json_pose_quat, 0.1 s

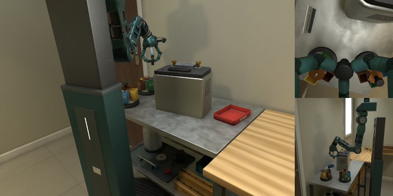R 394 22 229, -5 -10 -99, -91 41 1, 26, tips 0 -22 136, 18 11 135, -18 11 135. Base. Camera -628 -611 470, 77 52 -36, 53 -84 -9
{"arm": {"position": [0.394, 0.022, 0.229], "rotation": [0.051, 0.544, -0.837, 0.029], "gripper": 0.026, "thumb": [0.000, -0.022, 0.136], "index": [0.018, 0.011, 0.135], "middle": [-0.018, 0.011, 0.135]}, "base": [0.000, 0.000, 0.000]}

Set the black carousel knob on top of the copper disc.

{"arm": {"position": [0.425, 0.061, 0.198], "rotation": [0.029, 0.605, -0.795, 0.016], "gripper": 0.011, "thumb": [0.000, -0.018, 0.133], "index": [0.013, 0.009, 0.133], "middle": [-0.013, 0.008, 0.132]}}
